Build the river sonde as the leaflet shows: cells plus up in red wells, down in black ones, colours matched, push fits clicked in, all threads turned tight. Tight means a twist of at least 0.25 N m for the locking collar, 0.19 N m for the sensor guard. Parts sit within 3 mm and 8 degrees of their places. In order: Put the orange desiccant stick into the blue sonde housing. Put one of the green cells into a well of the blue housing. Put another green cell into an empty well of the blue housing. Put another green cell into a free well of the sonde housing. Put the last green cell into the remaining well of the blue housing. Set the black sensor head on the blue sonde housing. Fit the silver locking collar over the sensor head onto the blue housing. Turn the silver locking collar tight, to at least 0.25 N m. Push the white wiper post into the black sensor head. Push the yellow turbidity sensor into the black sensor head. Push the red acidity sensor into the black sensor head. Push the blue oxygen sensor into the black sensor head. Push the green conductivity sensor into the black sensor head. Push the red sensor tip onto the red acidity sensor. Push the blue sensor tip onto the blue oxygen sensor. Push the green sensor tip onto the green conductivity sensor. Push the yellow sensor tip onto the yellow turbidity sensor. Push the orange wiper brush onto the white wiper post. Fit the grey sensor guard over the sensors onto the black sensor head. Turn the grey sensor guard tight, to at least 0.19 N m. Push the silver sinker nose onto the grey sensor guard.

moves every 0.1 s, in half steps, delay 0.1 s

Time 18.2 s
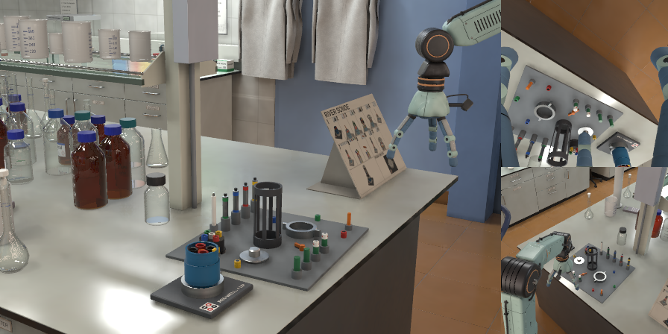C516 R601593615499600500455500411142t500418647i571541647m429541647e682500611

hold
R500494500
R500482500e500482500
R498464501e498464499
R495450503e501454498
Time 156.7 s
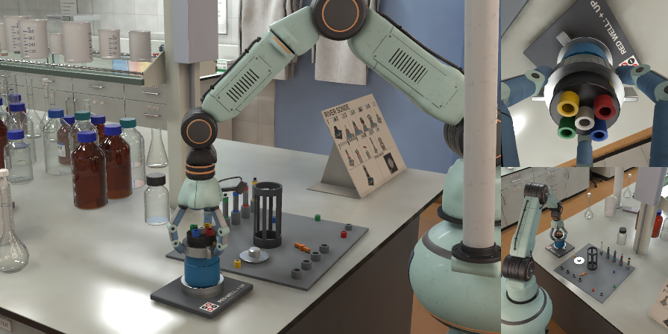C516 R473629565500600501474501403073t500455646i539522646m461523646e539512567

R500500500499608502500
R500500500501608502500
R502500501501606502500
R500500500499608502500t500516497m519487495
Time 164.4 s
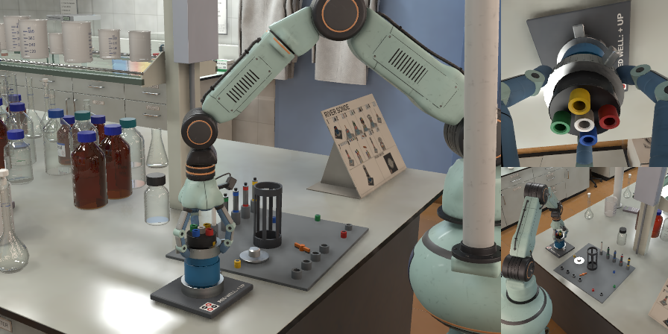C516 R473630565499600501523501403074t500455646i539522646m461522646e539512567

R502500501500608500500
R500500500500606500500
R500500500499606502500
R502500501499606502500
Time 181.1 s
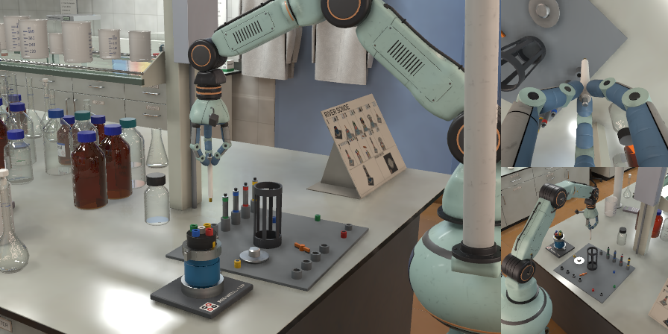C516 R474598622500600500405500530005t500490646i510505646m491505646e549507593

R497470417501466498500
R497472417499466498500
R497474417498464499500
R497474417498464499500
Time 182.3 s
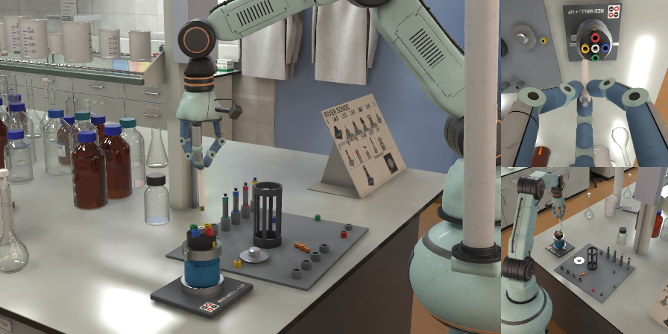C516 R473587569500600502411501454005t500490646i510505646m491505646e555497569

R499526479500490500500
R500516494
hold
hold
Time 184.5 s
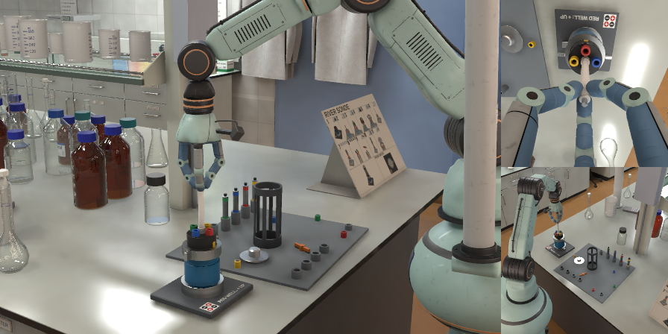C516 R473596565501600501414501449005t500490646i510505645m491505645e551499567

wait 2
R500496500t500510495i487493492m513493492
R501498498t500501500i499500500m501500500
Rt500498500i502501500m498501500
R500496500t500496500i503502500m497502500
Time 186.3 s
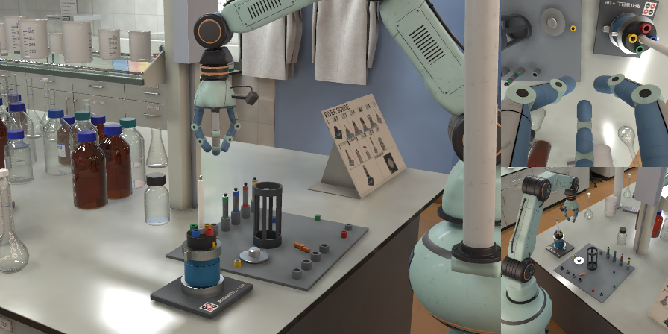C516 R480585597500600500417500444025t500480647i518510646m482510647e559494578

R526532606501496498500
R524530606502496501500
R523530603502496501500
R525532604502496501500
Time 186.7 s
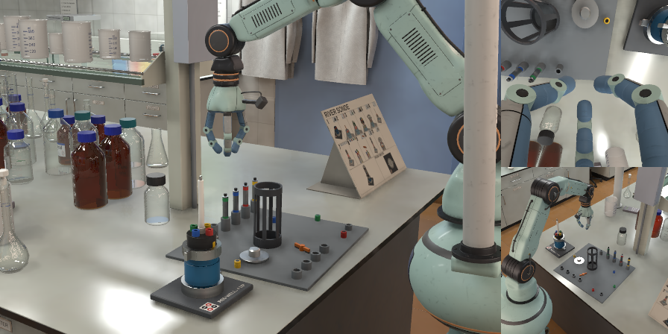C516 R485592620500600500419500442025t500480647i518510646m482510647e559497588

R524532606502494501500
R524532606500494500500
R525532604500496500500
R525530604502496501500
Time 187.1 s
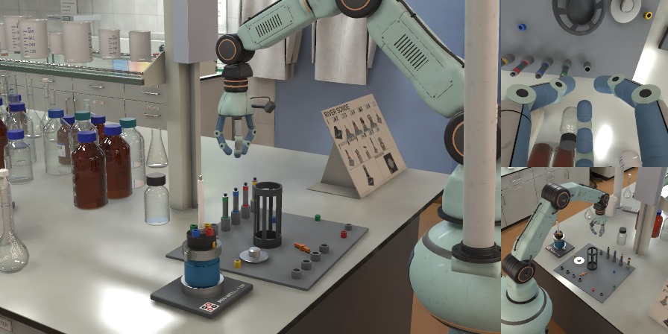C516 R490599643500600499421500438025t500480647i518510646m482510647e557503599

R525530604502496501500
R525532604502496501500
R525534604502496501500
R523538601502496501500
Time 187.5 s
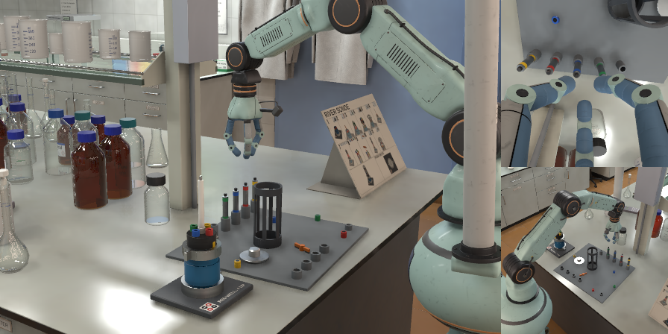C516 R495605666500600499423500436025t500480647i518510646m482510647e556512612

R522542599500496500500
R521546592500496500500
R519554579502496501500
R516560566
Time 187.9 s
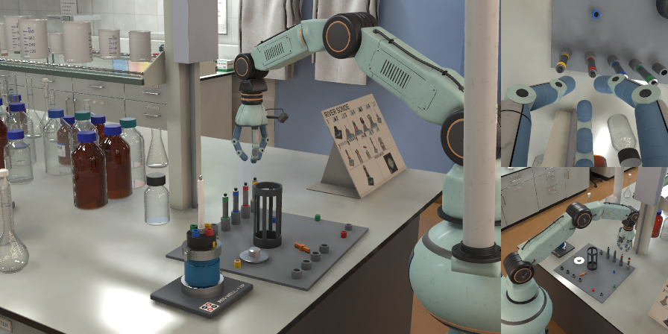C516 R500615687500600499425500434025t500480647i518510646m482510647e556526625

R508552539502498501500
R504540518
R501520504
hold
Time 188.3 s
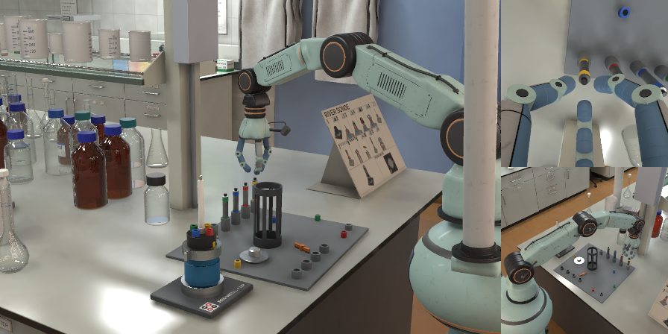C516 R501625694500600499426500433025t500480647i518510646m482510647e555538631

R500500500
hold
R498502499
R498510499
R498522499
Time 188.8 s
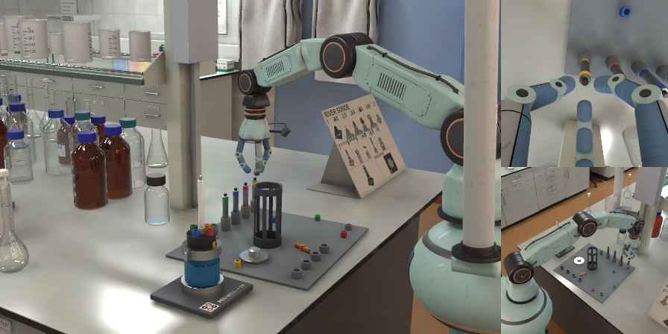C516 R501625695500600500426500433025t500480647i518510646m482510647e555538631

R498532499
R498536499
R500528500
R500518500
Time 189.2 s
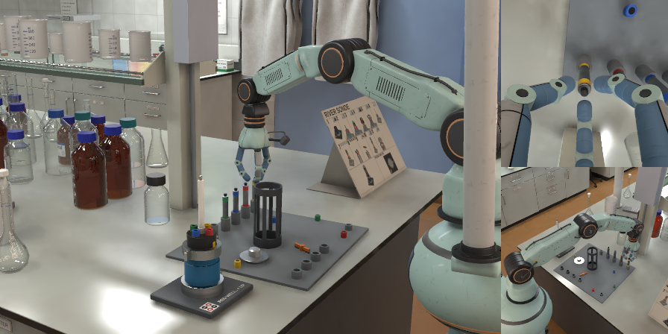C516 R501632694500600500426500433025t500480647i518510646m482510647e554542632

R500510500
hold
hold
Rt500506500i496498500m505497500
hold
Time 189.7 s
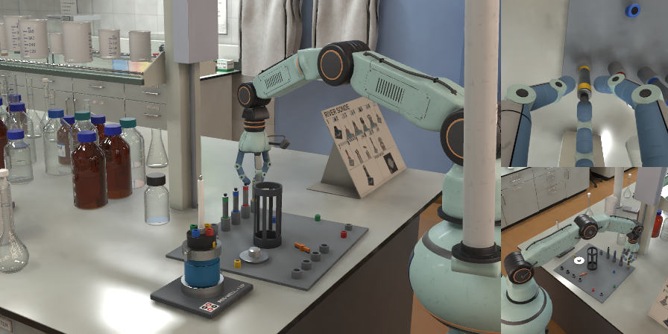C516 R501634694500600500426500433025t500480647i518510646m482510647e554543633

Rt500506500i496498500
Rt500506500i496498500m505497500
Rt500506500i496498500m505497500
Rt500502499i499499499m502499499
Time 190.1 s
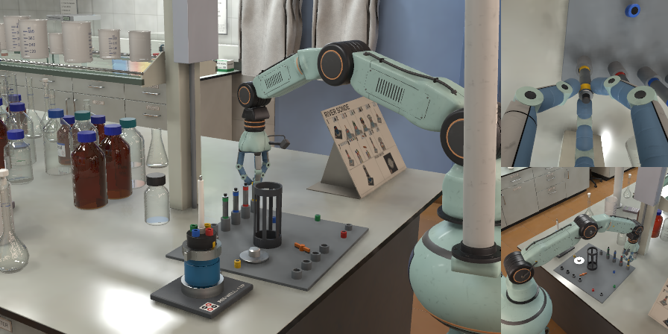C516 R501634694500600500426500433014t500487647i514508647m487507647e554543633

Rt500509495i489493494m511494493
Rt500516489i480488486m520488485
R500498500t500521486i474485481m526485480
R500484500t500520487m525485481
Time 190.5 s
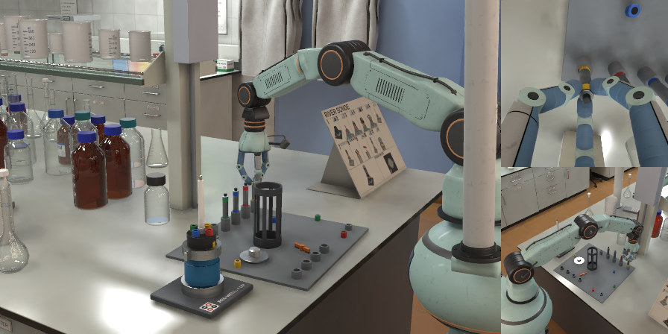C516 R501634694500600500426500433010t500489646i513507646m489507646e554543633

R500468500t500519488
R500454500t500519489
R500444500
R499434498
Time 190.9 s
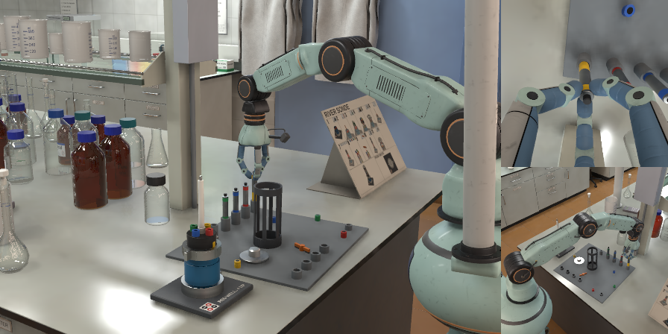C516 R501628694500600500426500433009t500490646i512507646m489506646e555540632

R498428491
R494420474500498500500
R491418456
R485422438500498500500
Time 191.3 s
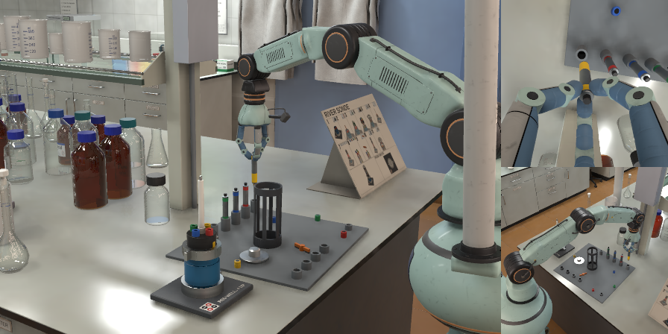C516 R500612692500600500426500432009t500489646i512507646m489506646e556531628

R484436426500496500500
R481444416
R480452410498496499500
R479460406499496498500
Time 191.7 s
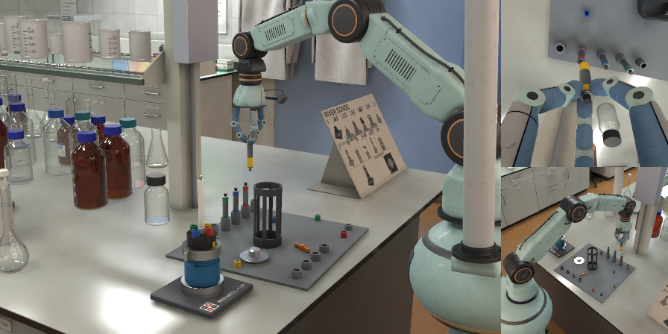C516 R497598676499600501428500431009t500489646i512507646m489506646e558515617

R480466404499496498500
R478470401498496499500
R479474399498496499500
R479476399498496499500
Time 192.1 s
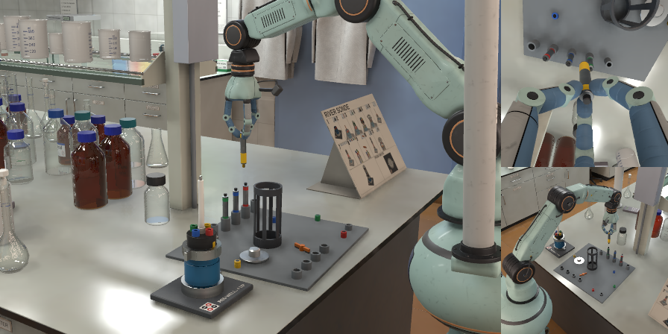C516 R493590655500600501430500429009t500489646i512507646m489506646e559504605

R477478397500496500500
R477482397500496500500
R477484397498496499500
R478486395498496499500
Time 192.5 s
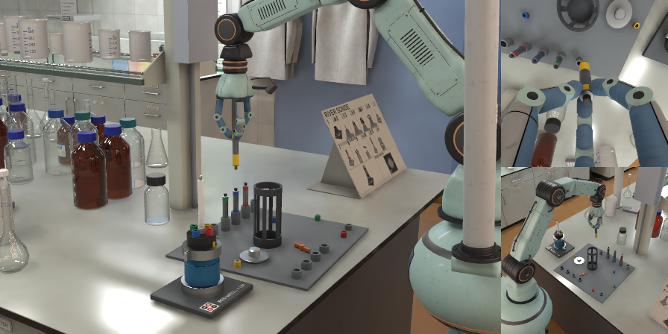C516 R488585633500600501432501427009t500489646i512507646m489506646e561497593

R478486395498496499500m525487482
R476484394498496499500
R477486397498496499500
R477486397500496500500
